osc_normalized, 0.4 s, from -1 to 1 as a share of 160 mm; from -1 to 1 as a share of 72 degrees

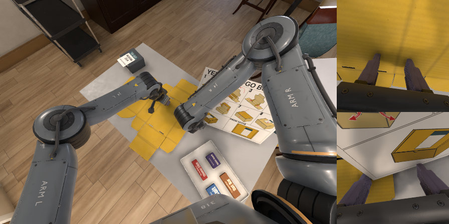R 368 -232 826, 26 -33 -91, -78 -62 0, 94. L 542 -115 820, 15 -27 -95, 84 54 -2, 51. Base. Head -20 69. Camera 213 -19 1508, 34 -13 -93, -35 -94 0

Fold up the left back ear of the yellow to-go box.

[-0.014, -0.014, -0.003, 0.000, 0.000, 0.000, -1.00, 0.002, 0.003, -0.003, 0.000, 0.000, 0.000, -0.07, 0.000, 0.000, 0.000, 0.000, 0.000]
